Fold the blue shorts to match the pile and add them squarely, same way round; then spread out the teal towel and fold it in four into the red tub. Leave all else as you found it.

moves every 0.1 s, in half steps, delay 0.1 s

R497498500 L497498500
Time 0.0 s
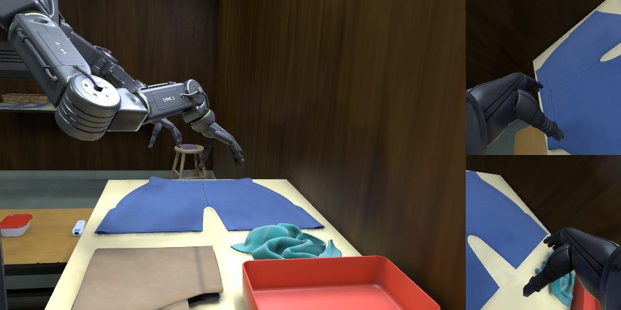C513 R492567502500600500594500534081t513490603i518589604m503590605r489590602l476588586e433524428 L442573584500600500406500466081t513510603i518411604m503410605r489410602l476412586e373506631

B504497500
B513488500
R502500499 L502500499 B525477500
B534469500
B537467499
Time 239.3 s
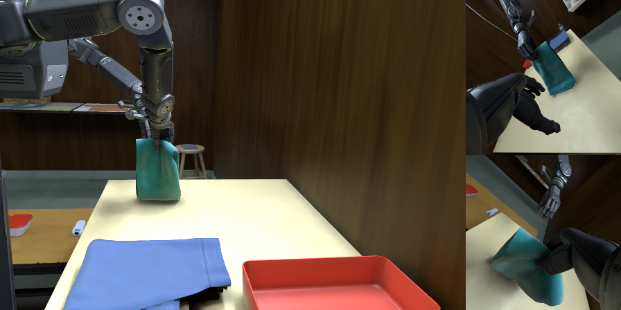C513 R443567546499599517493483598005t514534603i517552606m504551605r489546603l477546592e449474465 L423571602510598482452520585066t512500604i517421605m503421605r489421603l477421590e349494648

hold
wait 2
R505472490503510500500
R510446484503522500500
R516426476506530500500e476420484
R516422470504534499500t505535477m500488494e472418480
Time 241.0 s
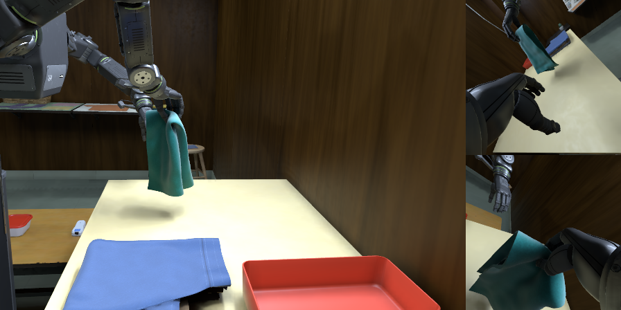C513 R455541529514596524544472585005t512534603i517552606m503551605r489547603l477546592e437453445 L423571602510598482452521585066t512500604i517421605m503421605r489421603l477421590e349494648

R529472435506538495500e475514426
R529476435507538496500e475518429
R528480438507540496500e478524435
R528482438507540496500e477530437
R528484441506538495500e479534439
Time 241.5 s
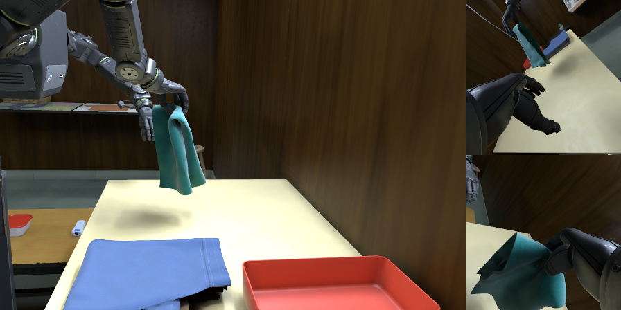C513 R461536517523594524564467569005t511534603i517552606m503551605r489547604l477546592e433456430 L423571602510598482452521585066t512500604i517421605m503421605r489421603l477421590e349494648

R527486442505536493500e480538443
R528486444503534492500e480540446
R527488445503534492500e482542452
R527488445502534493500t508535478e481544453
R527488445502534493500r502492496e482546458
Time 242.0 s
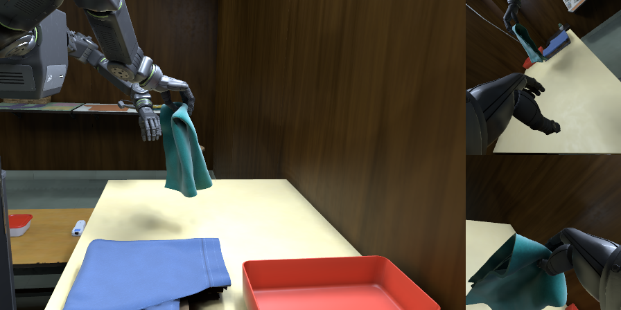C513 R467534506532592521577462551005t510534603i517552606m503552606r489548604l477546592e428464419 L423571602510598482452521585066t512500604i517421605m503421605r489421603l477421590e349494648

R527490445502534493500e482546460
R527492445503536492500r501491496e484546463
R528492447503536492500t509535477r501493497e487546469
R528492447503534492500e487544476
R528494447503534492500r501493497e490542482
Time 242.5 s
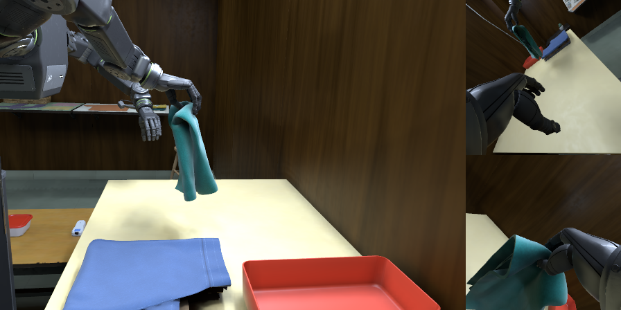C513 R473532495541590514585457531005t509534603i517551606m503552606r489546603l477546592e425473412 L423571602510598482452520585066t512500604i517421605m503421605r489421603l477421590e349494648

R525496449503532492500e490540482
R518498463502524493500
hold
hold
hold
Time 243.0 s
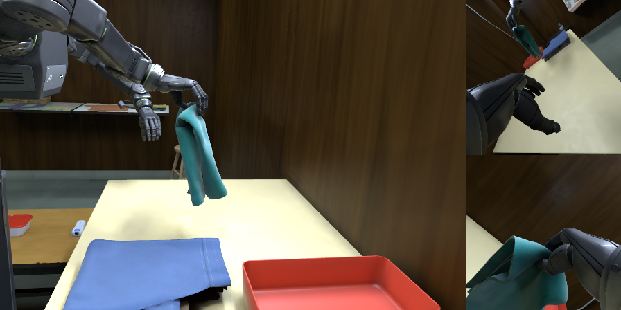C513 R478532488546588508587453516004t509535603i517551606m503552606r489546603l477546592e424478410 L423571602510598482452520585066t512500604i517421605m503421605r489421603l477421590e349494648

R499498498500502500500
hold
hold
hold
hold
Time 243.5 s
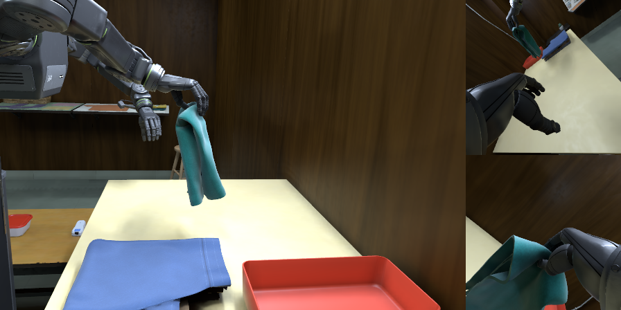C513 R478531488546588507587453516004t509535603i517551606m503552606r489546603l477546592e424478410 L423571602510598482452520585066t512500604i517421605m503421605r489421603l477421590e349494648

hold
hold
hold
hold
hold
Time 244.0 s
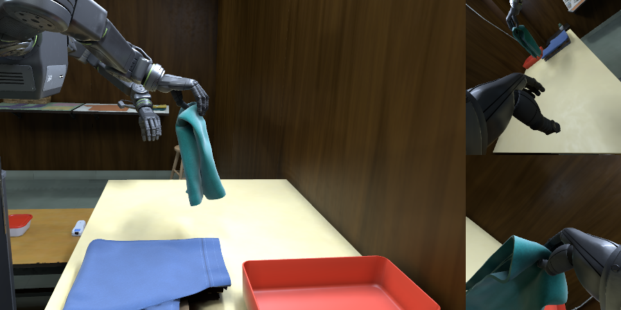C513 R478531488546588507587453516004t509535603i517551606m503552606r489546603l477546592e424478410 L423571602510598482452520585066t512500604i517421605m503421605r489421603l477421590e349494648

B500496500
B501487500
B503476500
L501496492500500500500 B504465500
B504454500
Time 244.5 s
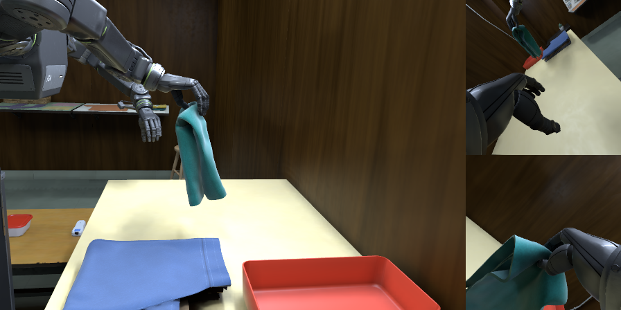C513 R479531483546588507587453516004t509535603i517551606m503552606r489546603l477546592e426478401 L424571596510598482452521585066t512500604i517421605m503421605r489421603l477421590e352494639

B505446500
B506439500
R496498498 B507435500
B507431500
B507431499
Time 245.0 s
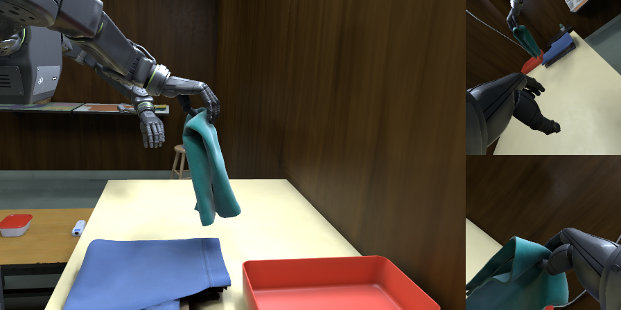C513 R487531453546588507587453516004t509535603i517551606m503552606r489546603l477546592e434478371 L433571567510598482452521585066t512500604i517421605m503421605r489421603l477421590e360494609

B506431499
B506435500
B506439500
B506446500
B505454500
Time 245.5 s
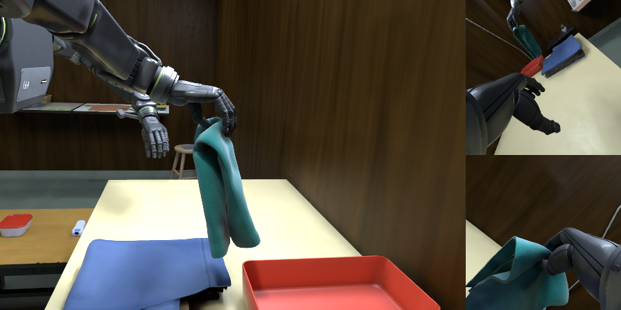C513 R496532419546588507587453516004t509535603i517551606m503552606r489546603l477546592e443478340 L441571534510598482452521585066t512500604i517421605m503421605r489421603l477421590e368494578

B504464500
B502475500
B501486500
hold
hold
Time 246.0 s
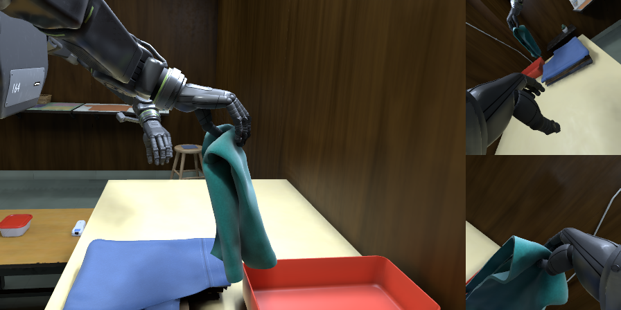C513 R500532405546588508587453516004t509535603i517551606m503552606r489546603l477546592e446478329 L445571520510598482452521585066t512500604i517421605m503421605r489421603l477421590e371494566

hold
hold
hold
hold
hold
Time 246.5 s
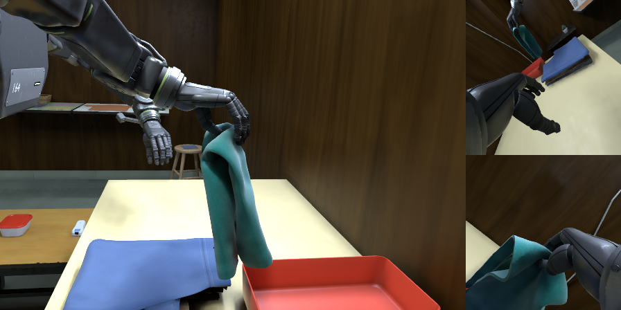C513 R500532406546588507587453516004t509535603i517551606m503552606r489546603l477546592e446478329 L445571521510598482452521585066t512500604i517421605m503421605r489421603l477421590e372494566

hold
hold
hold
hold
hold
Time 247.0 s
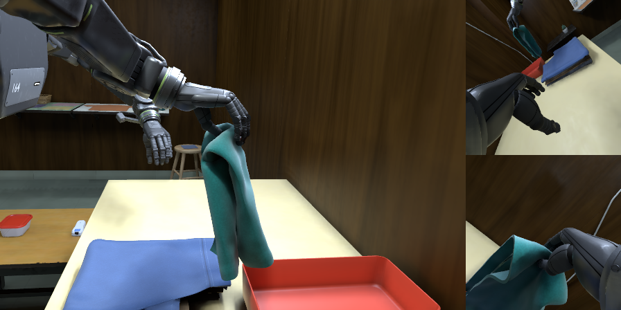C513 R500531406546588507587453516004t509535603i517551606m503552606r489546603l477546592e446478329 L445571521510598482452521585066t512500604i517421605m503421605r489421603l477421590e371494566

hold
hold
hold
hold
hold
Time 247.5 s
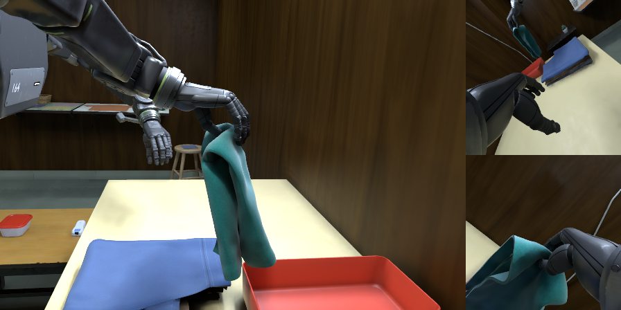C513 R500531406546588507587453516004t509535603i517551606m503552606r489546603l477546592e446478329 L445571521510598482452521585066t512500604i517421605m503421605r489421603l477421590e371494566

hold
hold
hold
hold
hold
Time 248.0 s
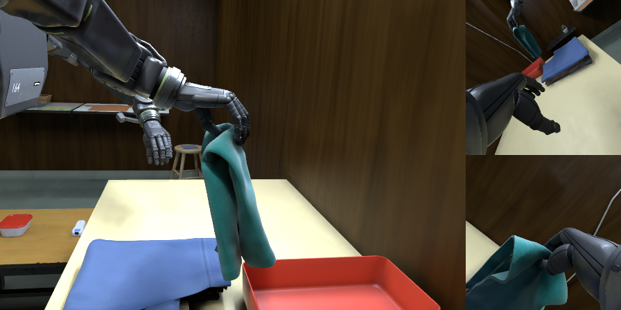C513 R500532406546588507587453516004t509535603i517551606m503552606r489546603l477546592e446478329 L445571521510598482452521585066t512500604i517421605m503421605r489421603l477421590e371494566

hold
hold
hold
R526500499e505512503
R555500500e512514508
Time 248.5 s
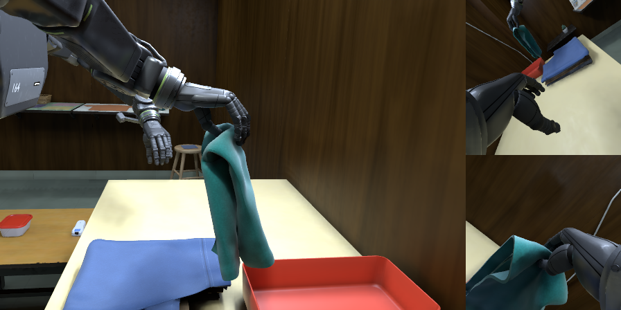C513 R500531406546588507587453516004t509535603i517551606m503552606r489546603l477546592e446479329 L445571521510598482452521585066t512500604i517421605m503421605r489421603l477421590e371494566

R578500501502500499500e520510517
R588500500e524502522
R588502500e528498529
R586502502500500497500e529498530
R585502503e530498532
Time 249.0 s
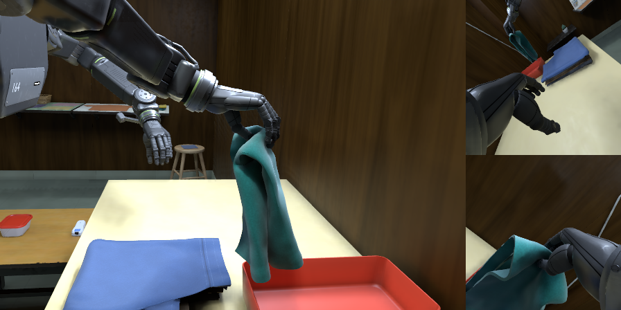C513 R515532407546588508587453516004t509535603i517551606m503552606r489546603l477546592e450479333 L445571521510598482452521585066t512500604i517421605m503421605r489421603l477421590e371494566

R585502503502500496500e530500532
R583502504e533498538
R583504504
R583504504
R585504506500502497500
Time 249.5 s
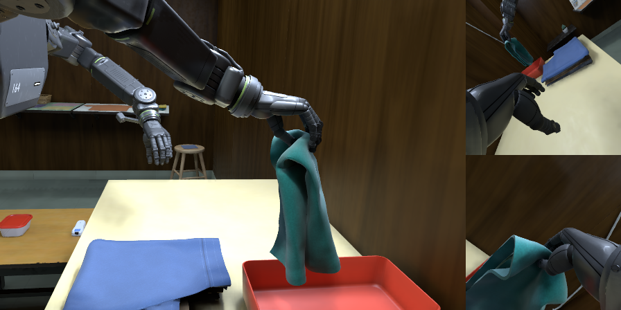C513 R532533408547588508587452515004t509535603i517551606m503552606r489546603l477546592e456479340 L445571521510598482452521585066t512500604i517421605m503421605r489421603l477421590e371494566

R586504507
R587506509502500496500e537508555
R586508507502500496500m501486494
R582508509
R572510506
